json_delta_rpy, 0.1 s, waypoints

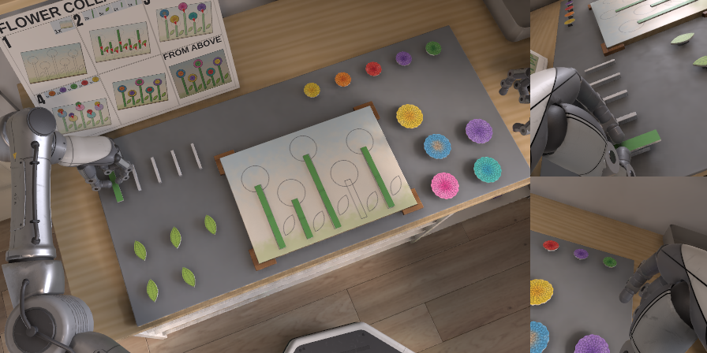R 568 -368 160, 2 28 -96, 100 -9 0, 40, tips 13 12 129, 16 89 130, 7 47 80, -11 44 72. L 653 420 34, -28 -5 -96, -18 98 0, 0, tips 18 -39 123, 19 -61 125, 7 -47 74, -11 -45 66. Base. Camera 250 194 1089, 31 -7 -95, -24 -97 0

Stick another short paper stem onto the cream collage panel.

{"right": {"position": {"x": -0.1, "y": 0.0, "z": 0.1}, "rotation": {"roll": -0.7, "pitch": -0.2, "yaw": 0.3}, "grip": 0.39, "thumb": {"thumb_x": -0.2, "thumb_y": -0.7, "thumb_z": -0.4}, "index": {"index_x": -0.9, "index_y": -0.1, "index_z": -0.4}, "middle": {"middle_x": 0.0, "middle_y": -0.2, "middle_z": 0.3}, "ring": {"ring_x": 0.0, "ring_y": 0.0, "ring_z": 0.2}}, "left": {"position": {"x": -12.1, "y": -48.5, "z": 30.0}, "rotation": {"roll": 0.3, "pitch": -0.1, "yaw": 0.4}, "thumb": {"thumb_x": 0.8, "thumb_y": -5.0, "thumb_z": -1.8}, "index": {"index_x": 1.2, "index_y": 3.9, "index_z": -1.9}, "middle": {"middle_x": -0.1, "middle_y": 0.0, "middle_z": -0.1}, "ring": {"ring_x": 0.0, "ring_y": 0.0, "ring_z": 1.0}}, "base": {"forward": 0.0, "left": 0.1, "turn_left": 0.0}}
